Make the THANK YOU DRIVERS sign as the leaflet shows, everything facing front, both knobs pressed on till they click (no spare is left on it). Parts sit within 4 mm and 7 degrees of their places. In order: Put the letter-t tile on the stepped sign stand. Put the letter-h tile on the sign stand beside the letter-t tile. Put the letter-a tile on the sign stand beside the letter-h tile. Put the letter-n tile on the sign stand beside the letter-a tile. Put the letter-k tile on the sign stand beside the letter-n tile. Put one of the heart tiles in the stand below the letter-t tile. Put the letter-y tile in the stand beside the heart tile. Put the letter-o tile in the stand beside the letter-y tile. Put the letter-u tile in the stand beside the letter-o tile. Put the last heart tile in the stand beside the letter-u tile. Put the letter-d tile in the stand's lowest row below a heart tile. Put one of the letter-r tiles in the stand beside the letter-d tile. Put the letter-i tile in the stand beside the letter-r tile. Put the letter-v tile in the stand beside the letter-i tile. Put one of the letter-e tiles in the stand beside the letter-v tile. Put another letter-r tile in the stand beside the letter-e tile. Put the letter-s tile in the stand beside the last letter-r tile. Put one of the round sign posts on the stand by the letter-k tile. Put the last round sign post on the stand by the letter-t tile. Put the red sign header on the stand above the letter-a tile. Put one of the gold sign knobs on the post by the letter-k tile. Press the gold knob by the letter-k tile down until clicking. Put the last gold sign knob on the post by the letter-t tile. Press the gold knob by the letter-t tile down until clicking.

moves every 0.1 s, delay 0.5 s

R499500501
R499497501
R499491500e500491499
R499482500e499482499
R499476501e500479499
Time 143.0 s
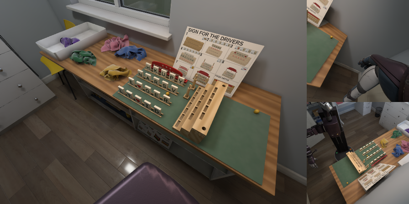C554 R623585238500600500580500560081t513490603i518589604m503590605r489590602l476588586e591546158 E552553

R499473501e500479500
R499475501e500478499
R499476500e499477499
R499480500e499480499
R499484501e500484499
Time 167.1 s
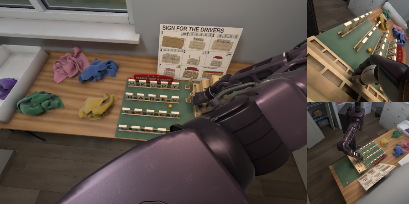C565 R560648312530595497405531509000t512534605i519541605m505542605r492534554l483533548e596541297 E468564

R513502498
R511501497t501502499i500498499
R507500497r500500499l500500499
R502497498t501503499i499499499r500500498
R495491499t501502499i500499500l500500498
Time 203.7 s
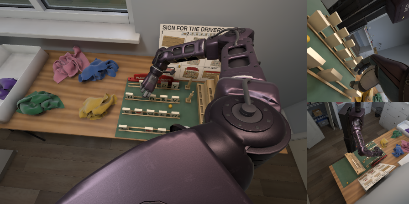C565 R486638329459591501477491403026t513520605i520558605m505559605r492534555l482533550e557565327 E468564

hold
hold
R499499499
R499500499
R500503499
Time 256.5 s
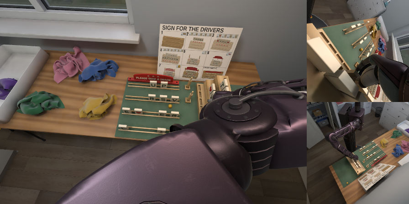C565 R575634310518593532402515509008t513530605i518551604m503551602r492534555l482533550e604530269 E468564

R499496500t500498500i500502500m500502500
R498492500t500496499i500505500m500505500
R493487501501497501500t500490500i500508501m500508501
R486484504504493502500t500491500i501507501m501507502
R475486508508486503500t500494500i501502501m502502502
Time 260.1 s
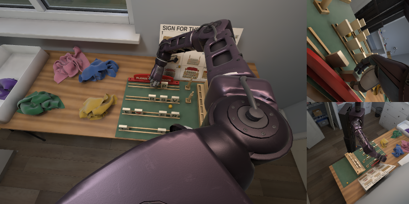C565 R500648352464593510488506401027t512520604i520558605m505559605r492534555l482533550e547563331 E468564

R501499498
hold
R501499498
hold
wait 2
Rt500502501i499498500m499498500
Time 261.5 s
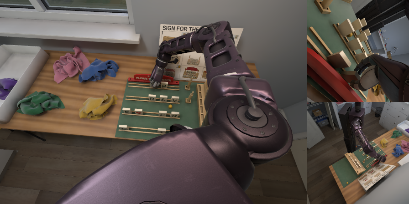C565 R501649352464593511488507401023t512522605i519557605m504557605r492534555l482533550e547564330 E468564

Rt500508498
hold
Rt499508497i500497499
hold
hold
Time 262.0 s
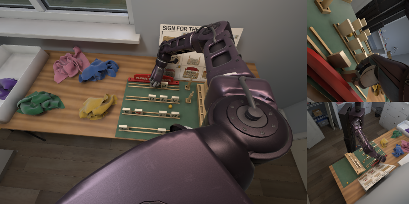C565 R501649352464593510488507401009t513530604i518552603m503552604r492534555l482533550e547564330 E468564

R499495499
R500491499
R500484498
R501477496
R504471491498504502500
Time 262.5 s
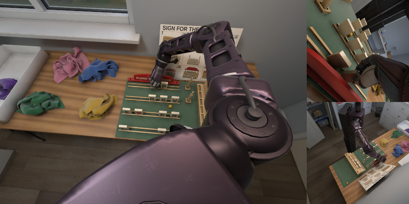C565 R501649352464593511488507401009t513531604i518552603m503552603r492534555l482533550e547564330 E468564

R509470482495508504500
R517473469492513508500
R523478458490518511500
R528483448490521514500
R530486442490523517500
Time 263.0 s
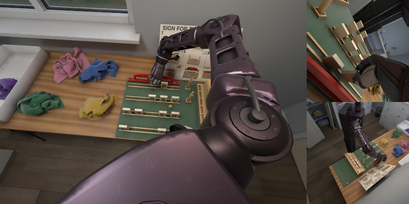C565 R501641351464593511488507401008t513531604i518552603m503552603r492534555l482533550e551559330 E468564

R531488439492523519500
R532489440494523518500
R533490443497524515500e541486434
R535492449500525511500e534482432
R540494460501528501500
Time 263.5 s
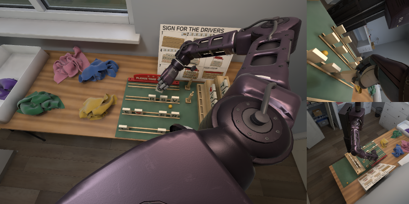C565 R511629331450586510459487409008t513531604i518552603m503552603r492534555l482533550e577554318 E468564

R545496472500530491500
R549498483497533481500
R552501492494534474500
R551503498491532472500
R549504501490530472500
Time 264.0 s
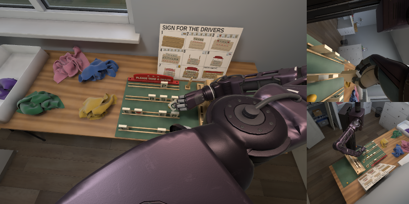C565 R528623303439572533430469436008t513531604i518552603m503552603r492534555l482533550e602547284 E468564

R541505501491524476500
R531506501493518482500
R518506501496511489500
R508505501498505494500
R502503500
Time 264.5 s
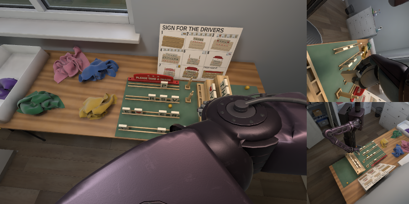C564 R554623297490588547401497484008t513531604i518552603m503552603r492534555l482533550e605529256 E468564

hold
hold
hold
hold
R498500501
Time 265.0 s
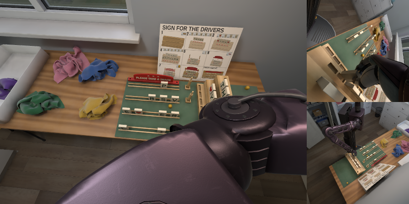C565 R571627297528590534404525512008t513531604i518552603m503552603r492534555l482533550e603522258 E468564

R497500502
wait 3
R501504501502500501500
R504508501504500501500
R505510501505500502500
R504510500505500502500
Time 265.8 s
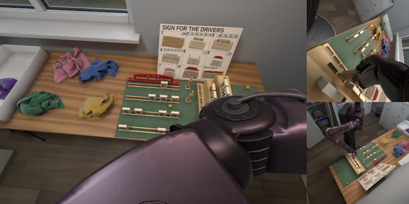C565 R570627297528590534404525512008t513531604i518552603m503552603r492534555l482533550e603523259 E468564

R501507500
R499504500
R497502500
R496501500
R497501499500500502500
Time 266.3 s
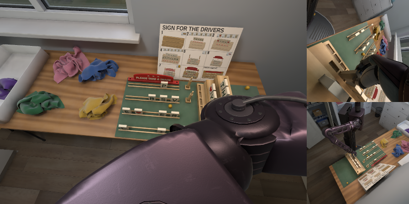C565 R572630297526588539403523513008t513531604i518552603m503552603r492534555l482533550e604527254 E468564

R500501499499500504500
R503502501498500507500
R505504503496500509500
R505506503496500507500
R503506503497500503500
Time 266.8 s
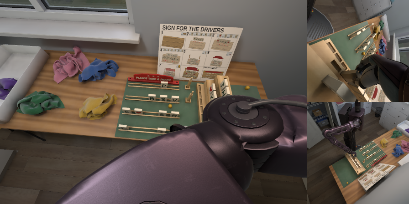C565 R572632297525588541403522513008t513531604i518552603m503552603r492534555l482533550e605531251 E468564

R500504502
hold
hold
Rt500506498i500498499m500498499
R499499500t500502500i500499500m500499500
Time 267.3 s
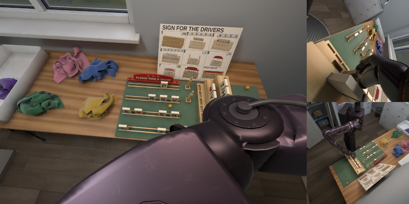C565 R573634298515591538401511513009t512531604i518552603m503552603r492534555l482533550e605532253 E468564

R499496500t500499500i500501500m500501500
R498491500500500501500t500497500i500503500m500503500
R493486501500497502500t500496500i500504500m500504500
R486483502500492504500
R473485505499483509500t500494500i500502501m501501501
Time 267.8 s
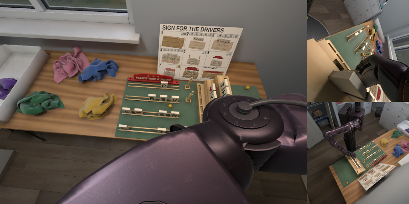C565 R574635298514592536401510513009t512531604i518552603m503552603r492534555l482533550e605533255 E468564

R461491508498475515500t500494500i501501501m501501501
R449499511496467520500i501501501m502502501
R438505513495461522500i501501501m501502501
R433508513493460519500t500498500i501501501m501502501
R430509513493461514500i500501501
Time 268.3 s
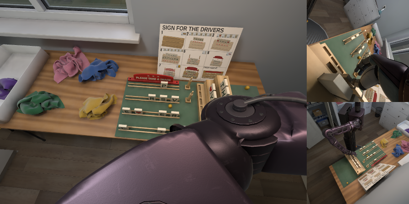C565 R570629299507593537400505504017t512526604i519556603m503556603r492534555l482533550e604528256 E468564

R429509510496465506500
R429509507502468498500
R428508504509471493500e461539546
R428507503515474491500e451530547
R429508503518475491500
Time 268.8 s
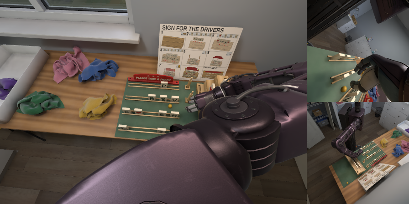C565 R539630304456589515422471445025t512521604i520558605m505558605r492534555l482533550e601539284 E468564

R434510502518477493500
R446511501515481496500
R459512500512486498500
R476510499508492500500
R489508499504496500500
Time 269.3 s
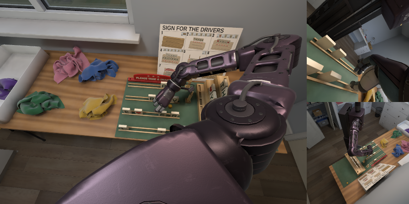C565 R502635307460591501462484409026t512520604i520558605m505559605r492534555l482533550e582561312 E468564

R497505499
hold
hold
hold
hold
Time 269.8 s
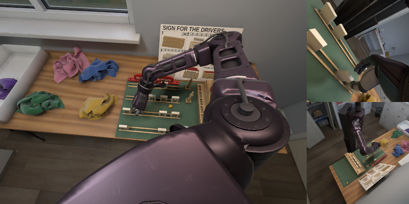C565 R481640308464593510487506401026t512520604i520558605m505559605r492534555l482533550e556568327 E468564

hold
R501499498
hold
R501500498
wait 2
R499503500
R499508500
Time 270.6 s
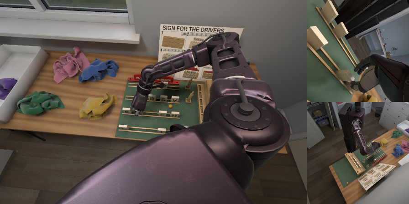C565 R480642308464593511488507401026t512520604i520558605m505559605r492534555l482533550e554569327 E468564

R499512499
R499513499
R499511500
R499508499
R499504499
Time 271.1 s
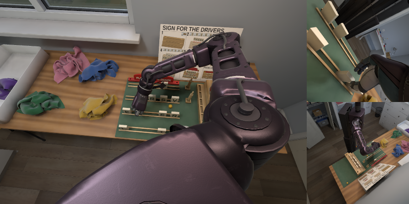C565 R480642308464593511488507401026t512520604i520558605m505559605r492534555l482533550e555569327 E468564

R500502499
hold
hold
Rt501503500i499498500m499498500
Rt500504500i499496499m499496498
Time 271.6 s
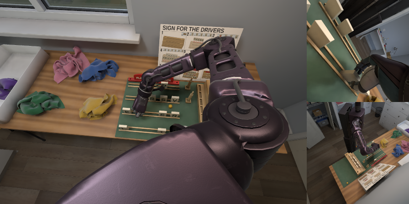C565 R480648308464593511488507401026t512520604i520558605m505559605r492534555l482533550e553573326 E468564

Rt500505500i499496499m499496499
Rt500505500i500496499m499496499
Rt501505500i500496499m499496499
Rt501505500i500496499m499496499
Rt501506499i500496498m500496498
Rt501506499i500496499m500496498
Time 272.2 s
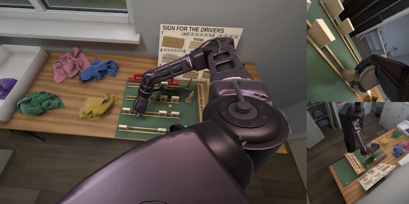C565 R480649308464593511488507401022t513522604i519556605m504557605r492534555l482533550e553573326 E468564

Rt500507498
Rt500508498i499496498m501496498
Rt499508498i499496498
hold
R499499499t499508498
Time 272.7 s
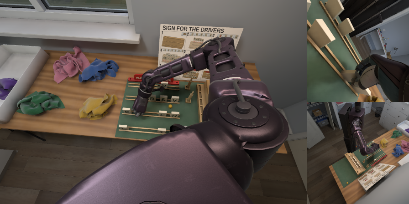C565 R480649308464593511488507401010t513528604i519551604m503551603r492534555l482533550e553573326 E468564

R499496499
R500492499
R503486498499501500500
R507481497498503500500
R517479494495507500500
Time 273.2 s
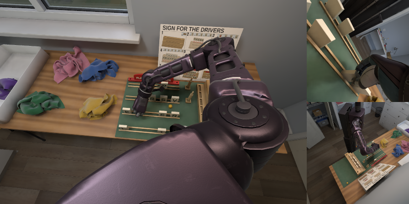C565 R480649308464593511488507401008t513529604i518550603m504550602r492534555l482533550e553573326 E468564

R529480490492512501500
R543484486489518502500
R554488483487523503500
R561491481485526504500
R562493481485526506500
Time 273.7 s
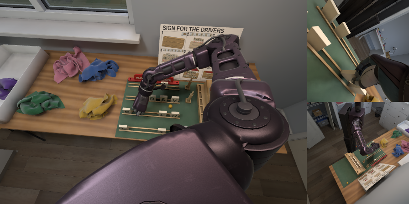C565 R482643308464593510486505401008t512529604i518550603m504550602r492534555l482533550e556570326 E468564

R561493481487526507500
R561493482490528506500
R560492483497529502500e530459449
R559490485503530495500
R555488485507532487500
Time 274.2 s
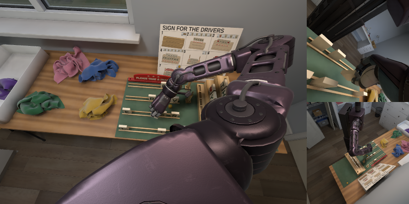C565 R505635300462592504453484413008t512529604i518550603m504550602r492534555l482533550e584561311 E468564

R552488486510532479500
R549489489509531475500
R545491492507530474500
R537495494505525478500
R527499496503519483500
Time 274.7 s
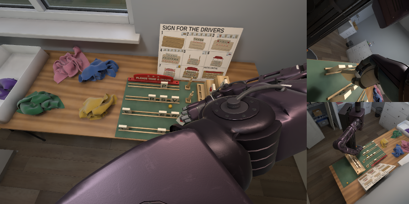C565 R537631291461591515418473450008t512529604i518550603m504550602r492534555l482533550e602539283 E468564

R516502498502512489500
R507503500501505495500
R502502501500501498500
hold
hold
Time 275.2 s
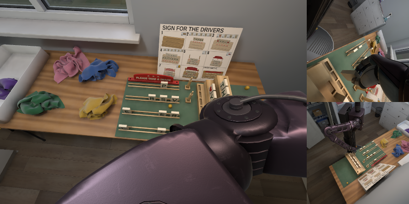C565 R564626287514592536401515500008t512529604i518550603m504550602r492534555l482533550e603522252 E468564

hold
hold
hold
R497500501
hold
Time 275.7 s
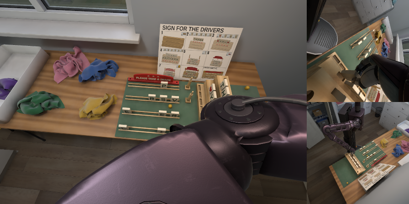C565 R570627286528589535404525511008t512529604i518550603m504550602r492534555l482533550e602523248 E468564

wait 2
R500503501502502498500
R502508501504503496500
R503510501505503495500
R502509501505503495500
R500507501
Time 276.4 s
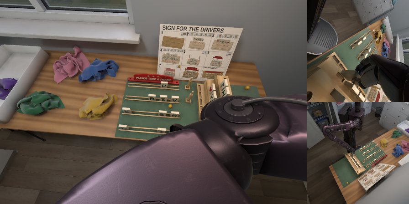C565 R569627286528589535404525511008t512529604i518550603m504550602r492534555l482533550e602523248 E468564

R498504500
R497502500
R497501499
R498501499500500501500
R499501499499500504500
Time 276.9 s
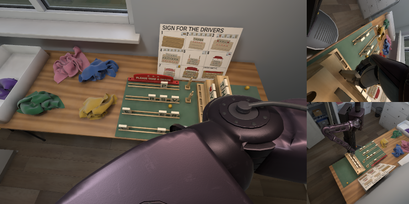C565 R571631287535585539406530517008t512529604i518550603m504550602r492534555l482533550e603529243 E468564

R503502501497500508500
R506503503496500510500
R505505503497500509500
R503506503497501506500
R501504501498500503500
